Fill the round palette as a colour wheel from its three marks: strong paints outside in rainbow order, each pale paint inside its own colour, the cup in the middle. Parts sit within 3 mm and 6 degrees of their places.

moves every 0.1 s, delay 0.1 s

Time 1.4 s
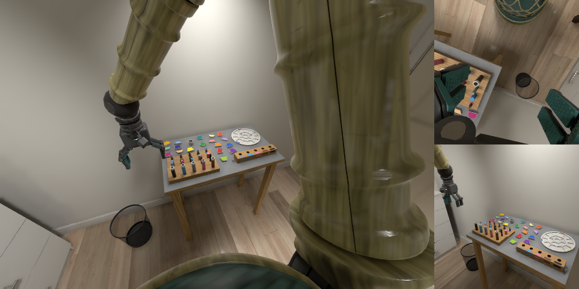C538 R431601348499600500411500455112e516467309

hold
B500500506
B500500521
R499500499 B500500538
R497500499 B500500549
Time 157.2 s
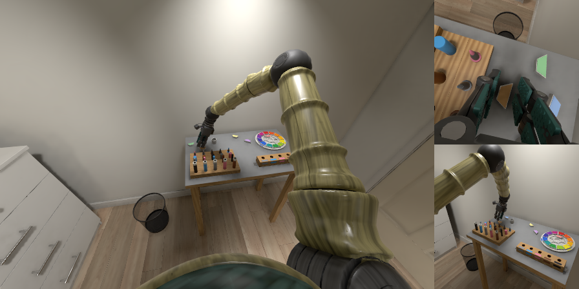C538 R472652441463593493483500599032e558527373

R503500501
hold
hold
R500500500
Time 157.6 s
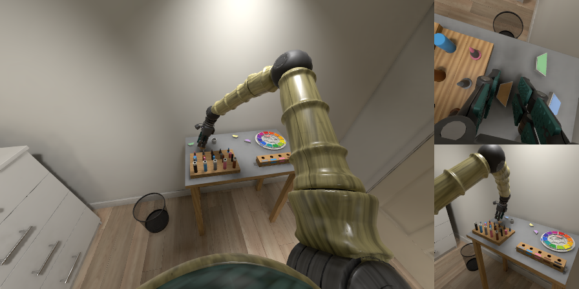C538 R472652442463593493483500599032e558528373

hold
R499502500
R498509501500502500500
R497515501
R498516500
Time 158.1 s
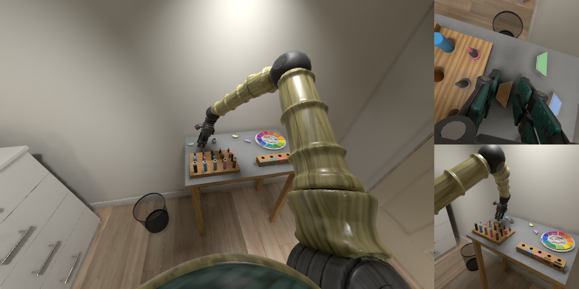C538 R472654442463593494484500599032e557529374

R499512500501501500500
R500506500
R500502499500500500482
hold
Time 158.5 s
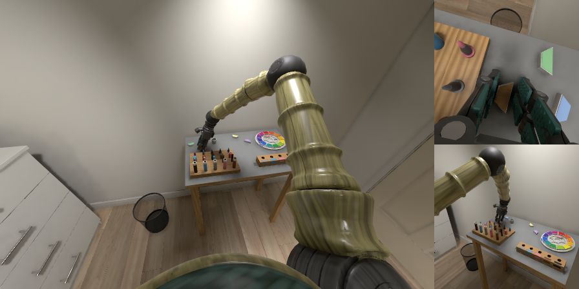C538 R472659442463593495486500599032e556531375

hold
hold
R500498500
R500492500
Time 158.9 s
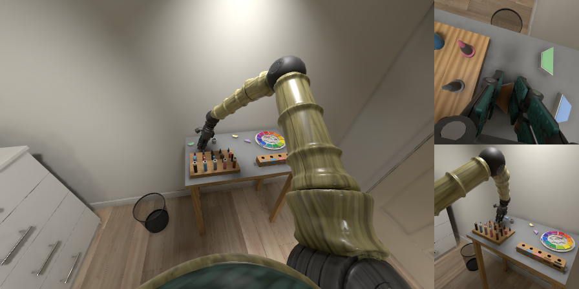C538 R472659442463593494485500599022e556531375

R504485501500501500490
R520481504501505500500e518487493
R539480509501509500500
R555484512501512500500
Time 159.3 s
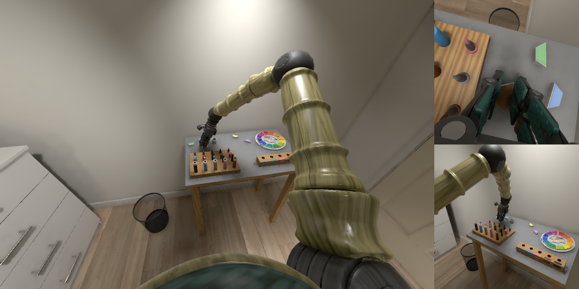C538 R478653444463593497490499600022e560528373

R563488515502513500500
R565492515502514500500e539489486
R566493515502515499500e537492487
R566495515502515499500
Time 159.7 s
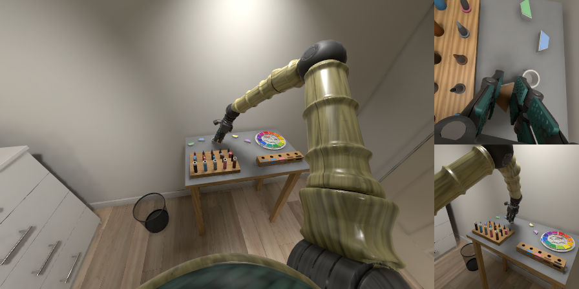C538 R505649451462592507511497599022e576521368

R565495516502515499500
R566496515502515499500e527495487
R566496515502515498500e526497488
R567497516502514498500
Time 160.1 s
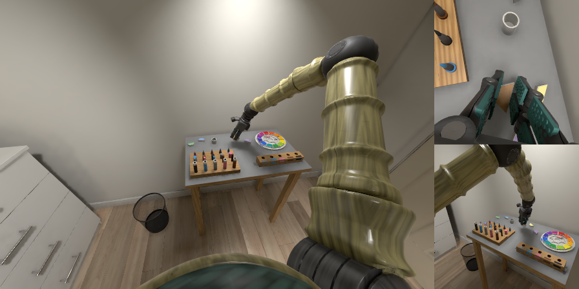C538 R534647457466592518533494594022e590519362

R566498516502514498500
R565500515502515498500
R565499516502515498500e517502493
R566500516502515498500e518506494
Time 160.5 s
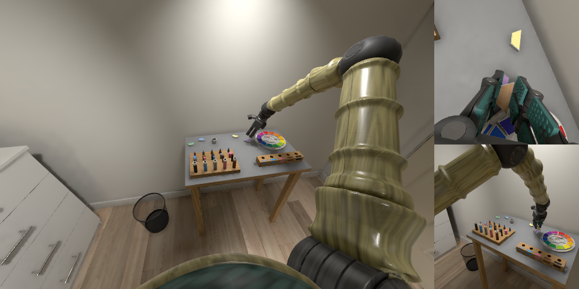C538 R562647465472592527552491585022e600519357

R566502515502515498500
R564504515502514498500
R559504515502513498500
R550506512502512498500
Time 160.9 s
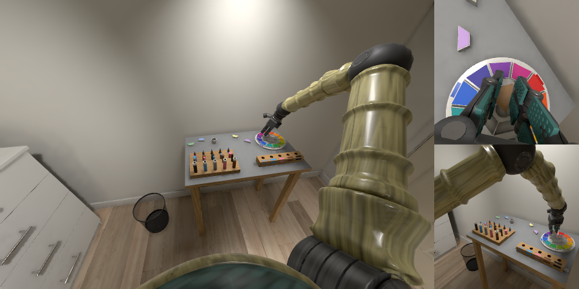C538 R591649472480592534569489572022e607522355

R538507509501509498500e507511501
R523507505501506499500e505510502
R511507502e502507503
R503503501e500503502
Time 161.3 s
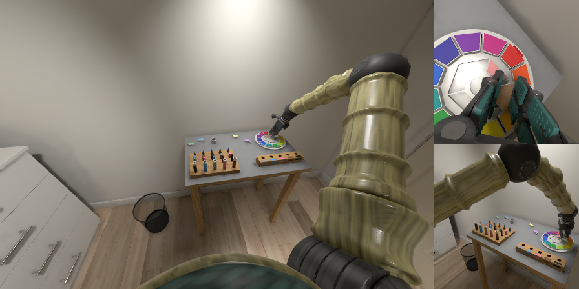C539 R605652475485592537577487563022e610527356

R499499500500500499500e500502501
R497498498
hold
hold
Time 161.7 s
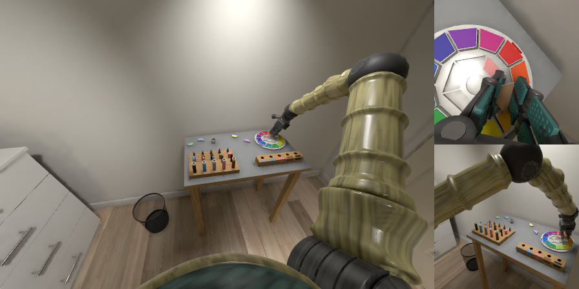C539 R605653474486592537577486563022e607527355

hold
R497498499
R496497498
hold
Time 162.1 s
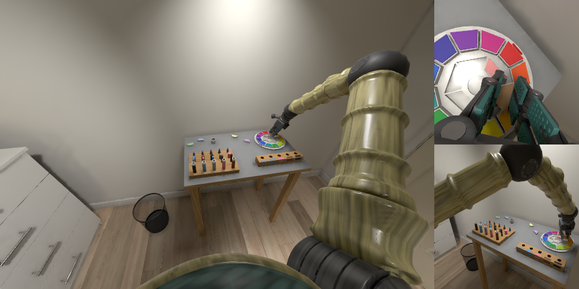C539 R604653474486592537577486563022e607526355

R498499499
hold
hold
R499508500
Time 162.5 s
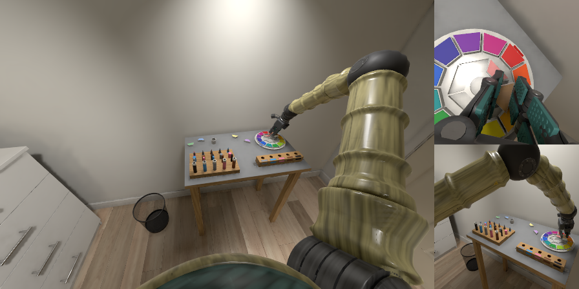C539 R604652474486592537577486563022e608526356

R498514500500501500500
R499514500
R500509500
R499503499
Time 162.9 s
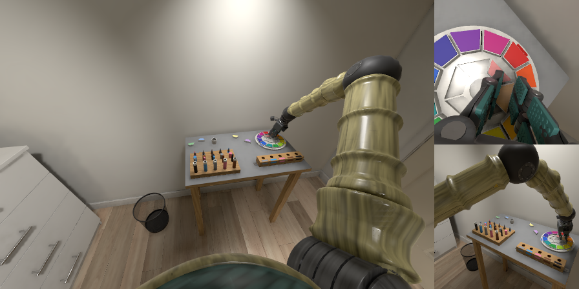C539 R604657475487592537577486562022e609529358

R498501498500500501500
R498502499496500505500
R500504501493500509500
R502503502494500509500
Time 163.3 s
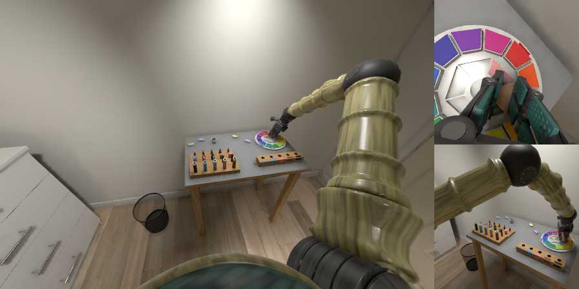C538 R604658475483593533578492562022e610531359

R501503501497500505500
hold
R499501500501500500500
hold
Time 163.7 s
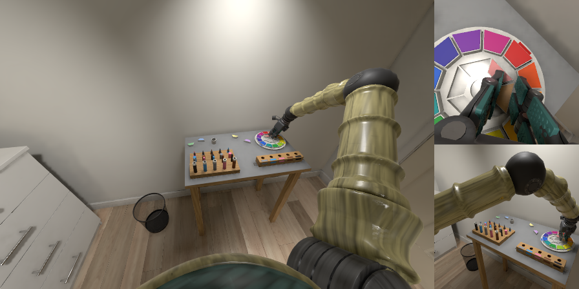C539 R604658475476593529578500562022e612537359

hold
R499501500500500500510
R499501500500500500505
hold
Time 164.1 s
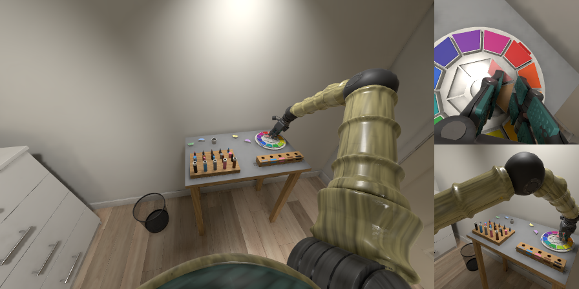C538 R605658476477593529578500563027e614537359

hold
R500496499
R500490499
R490482500500498500500
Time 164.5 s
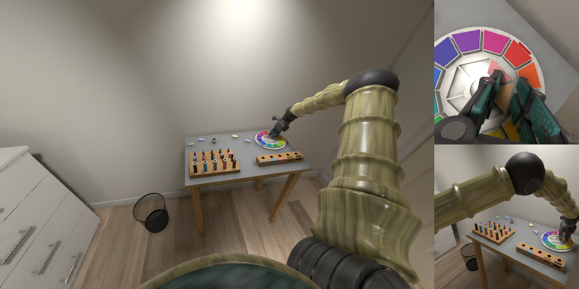C539 R605658475476593529578500562027e613537359

R474476501500495500500
R455476502500492500505e487487502
R440480503500489500500e482491506
R432485502500487499500e478497511
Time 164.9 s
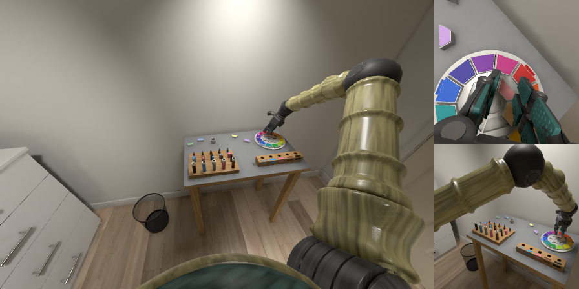C539 R590650475473593527572501569032e607531357

R429489502500487499500
R430494501500487500500
R431497502500486500500
R434501503500487500500
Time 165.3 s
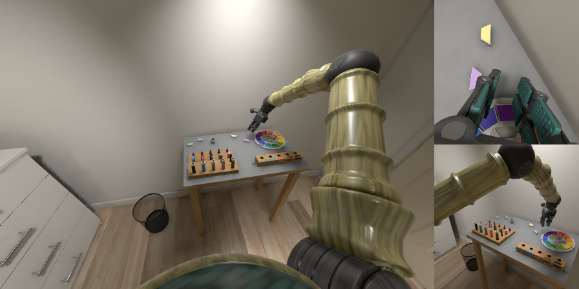C539 R560646476470593521557500582032e593526361

R437505504500488501500e478520518
R447509504500489501500
R461513505500491501500
R475515504500494502500
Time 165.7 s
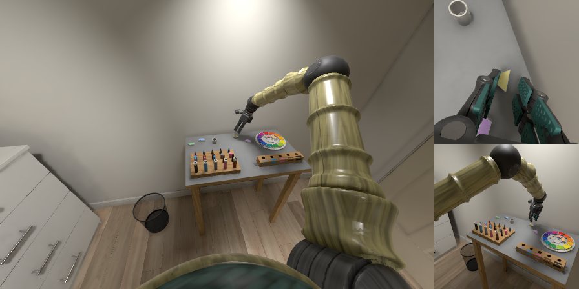C538 R537647479467593516542499591032e585531370

R486513502500497501500
R493506499
R497500499501499500500
R499499499
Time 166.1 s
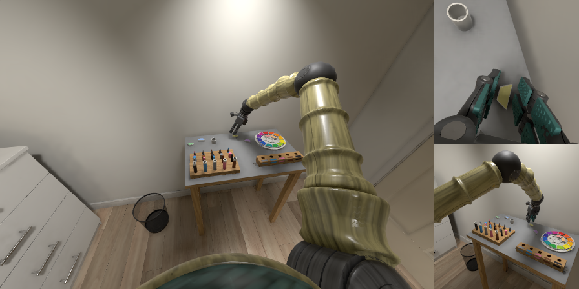C538 R531652479466593514538500593032e579535373

R501501500500500501500
hold
hold
hold
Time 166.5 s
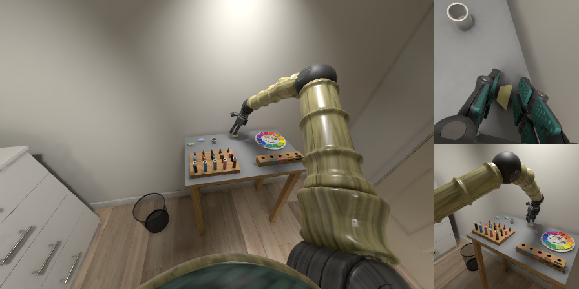C539 R531652479465593514537500593032e580536373

hold
R501499500
R502500500
hold
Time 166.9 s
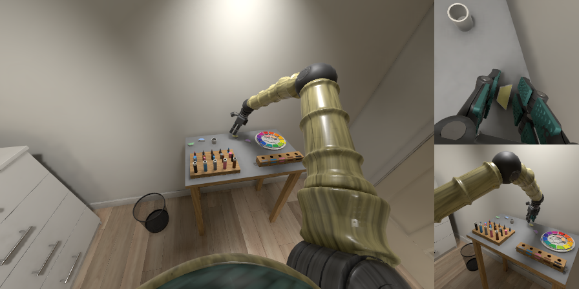C538 R531652480465593514537500593032e580536373

hold
hold
R501508500500499500500
R502516501500498500500
R502517501
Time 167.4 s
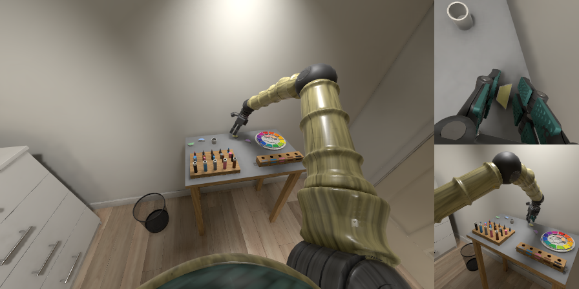C538 R532653480465593514537500593032e581537373

R500513500
R499506499
R499501499500500500482
hold
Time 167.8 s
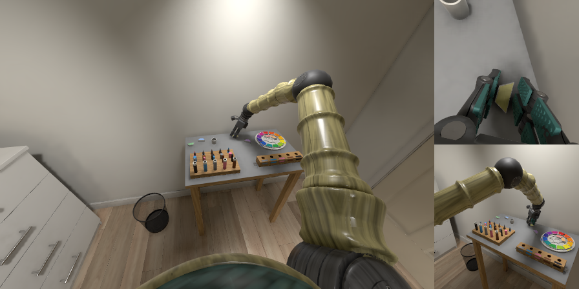C538 R532659480464593513536501593032e580541375

hold
hold
R500499499
R500492499
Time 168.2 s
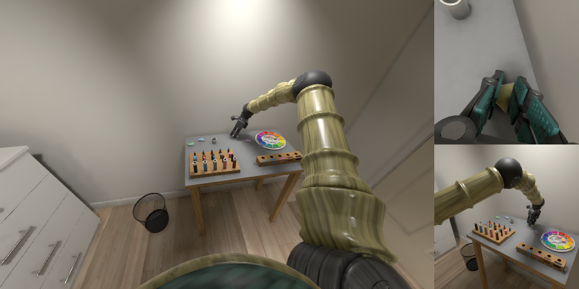C538 R532659480464593513536501593022e580541375

R501485499501497500500
R507481496501485499500e515501496
R514483493501471499500e520512498
R522488491500461501500
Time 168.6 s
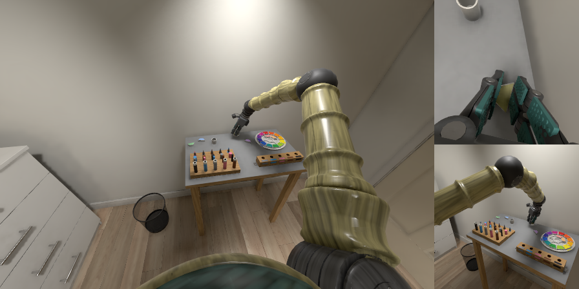C538 R535653479464593509521499598022e583540374

R525491488500456501500
R526492486501454501500
R526493485501453501500
R527494484501453501500
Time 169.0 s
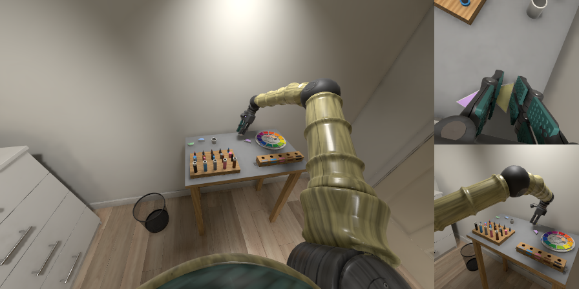C538 R546649474465593486457497590022e589547374

R528496484501453501500
R529497485501453501500e498509503
R529496486501453500500e500507502
R528496487500453500500e498503501
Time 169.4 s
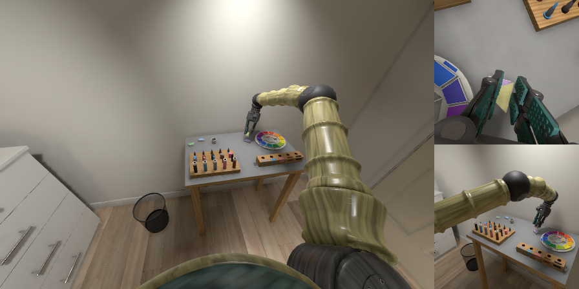C538 R558648468480593468409495541022e589552375

R529497488500453501500
R529498491499453501500
R529498493499454501500
R528499495500453501500
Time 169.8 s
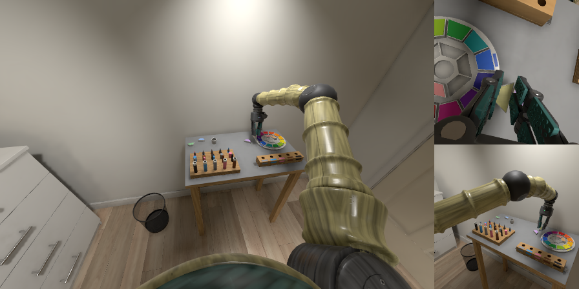C538 R571647464504592462404493474022e590552375

R527499497500453501500e512490493
R527499499499453500500e515492492
R526499502499453500500
R525500504499453501500
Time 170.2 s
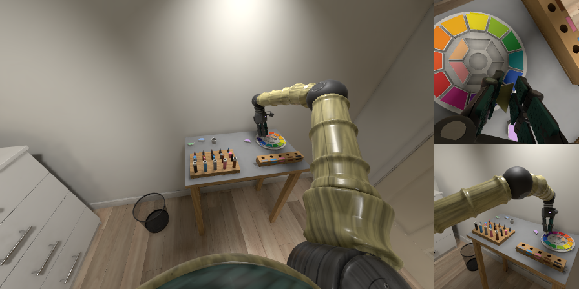C538 R583647463527592472444491418022e594548372

R524500504499454501500
R523500504499454500500e529492483
R523501504499454500500
R523502504499453500500
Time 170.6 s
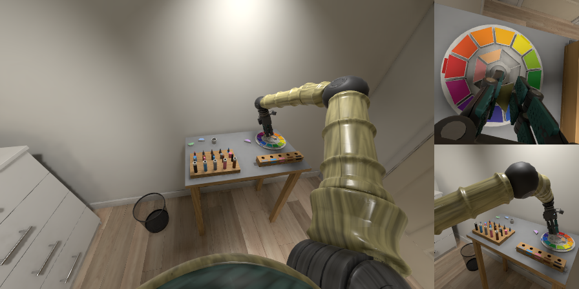C538 R594647466539592494510489401022e604544367

R522503504499453500500e539500476
R520504502499455500500e542506474
R520505500499457500500e543511473
R517506499500463500500
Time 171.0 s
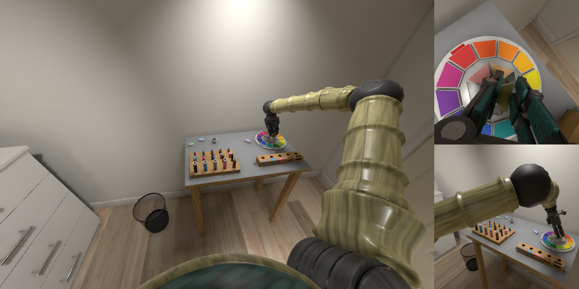C538 R603649467535592518571487430022e620544357

R513507498500470500500
R508507498500480499500
R504506498500489499500
R500502499500495500500
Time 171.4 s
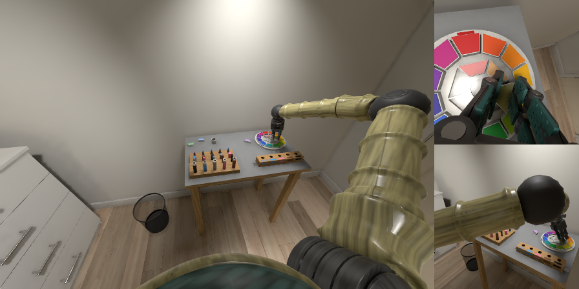C539 R607653466526592530592486463022e632548348

hold
hold
hold
hold
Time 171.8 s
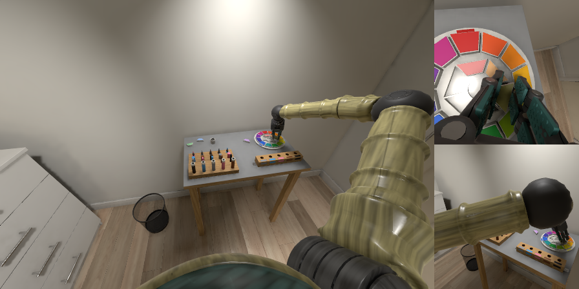C539 R605654465525592531593487465022e630549345

hold
R497499497
R496499497
hold
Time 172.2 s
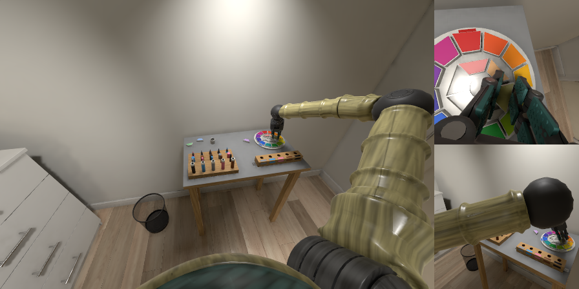C539 R604653465525592531593487465022e630548345

hold
hold
hold
R502504501
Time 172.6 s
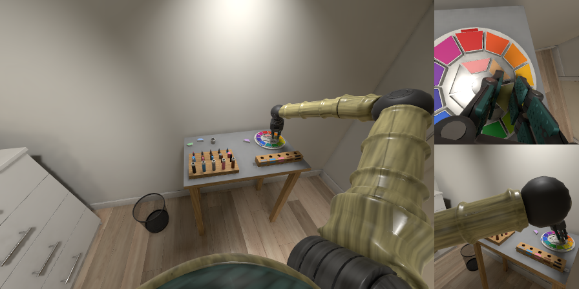C539 R605653465525592531593486465022e631548346

R503507502500501500500
R502506501
hold
hold
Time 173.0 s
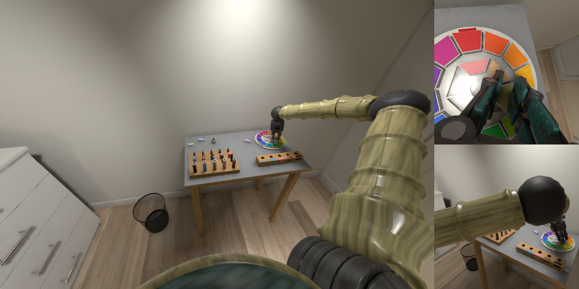C539 R607654466526592531592486464022e632549348

hold
hold
hold
R501500500
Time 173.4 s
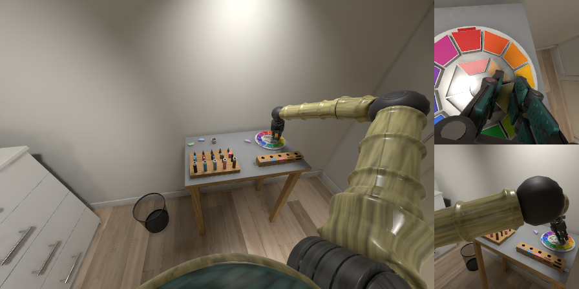C539 R608654467525592531592486464022e633549348

R502501501
R502501501
hold
hold
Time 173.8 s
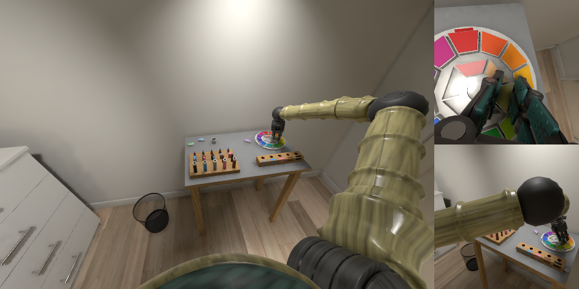C539 R609655467525592531592486464022e633550348

hold
hold
R496497498
R494496497
